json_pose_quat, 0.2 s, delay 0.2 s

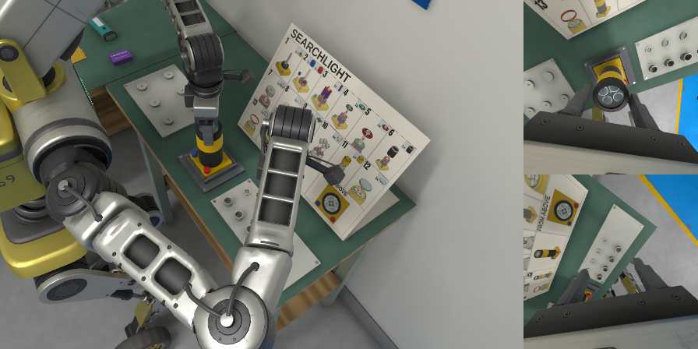R 353 -295 182, 0 0 -100, -62 -78 0, 80. L 327 -44 145, 0 0 -100, -47 -88 0, 67. Base. Camera 89 -610 860, 32 46 -83, 87 -49 6
{"right": {"position": [0.353, -0.295, 0.182], "rotation": [0.001, -0.944, 0.331, -0.001], "gripper": 0.080}, "left": {"position": [0.327, -0.044, 0.145], "rotation": [0.002, -0.970, 0.245, 0.001], "gripper": 0.067}, "base": [0.000, 0.000, 0.000]}

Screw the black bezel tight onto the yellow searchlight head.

{"right": {"position": [0.353, -0.295, 0.183]}, "left": {"position": [0.326, -0.044, 0.144], "rotation": [-0.001, -0.979, -0.203, 0.000]}}
